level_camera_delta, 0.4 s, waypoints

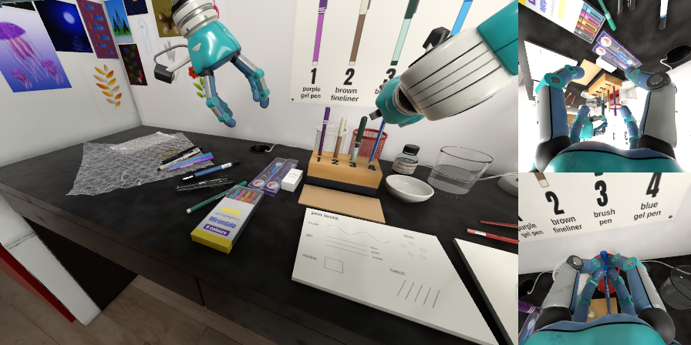R 281 79 419, 34 31 89, 46 77 -45, 8, tips 0 -10 120, 11 0 123, 0 12 122, -9 0 121. L -28 67 357, 45 89 8, -76 33 57, 76, tips 0 45 123, 45 0 123, 0 -44 123, -44 0 123. Camera 252, 0 50 87, 100 0 0

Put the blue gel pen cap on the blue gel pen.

R491502486515500491492t500526478i460500457m500461459r536500462 L500500500500500500501t500500500i500500500m500500500r499500500
